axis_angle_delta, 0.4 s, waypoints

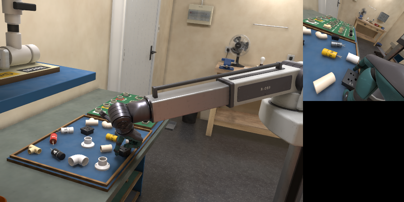R 723 167 833, 21 -14 -97, -58 -82 0, 36, tips 15 10 122, 15 85 123, 7 36 86, -9 31 78, -18 32 70. Base. Camera 622 1097 1337, 1 -95 -30, -99 -5 11

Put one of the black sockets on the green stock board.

position: 0.0 0.0 0.0; rotation: -0.66 -0.72 0.22 0.6; gripper: 2.8; thumb: 0.0 0.4 0.0; index: 0.0 -0.8 0.0; middle: 0.0 0.0 0.0; ring: 0.0 -0.1 -0.1; little: 0.0 0.0 0.0
base: 0.0 0.0 0.0
